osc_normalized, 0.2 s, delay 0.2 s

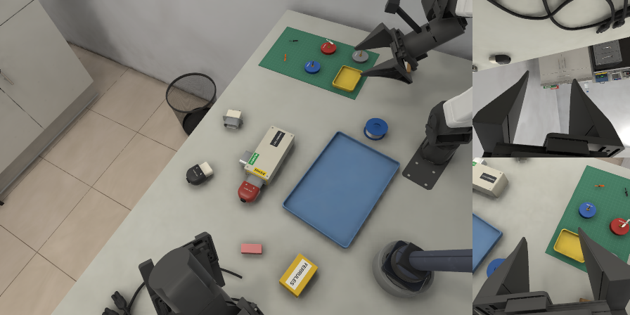R 307 -348 926, 61 43 -66, 66 -74 12, 75. L 295 290 925, 76 -7 -64, 30 92 26, 63. Camera 108 261 1512, 39 -32 -86, -76 -64 -11

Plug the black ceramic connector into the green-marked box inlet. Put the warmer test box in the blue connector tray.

[0.030, 0.123, -0.002, -0.226, -0.153, 0.399, -1.00, 0.091, -0.093, -0.010, -0.170, 0.129, 0.124, -0.69]
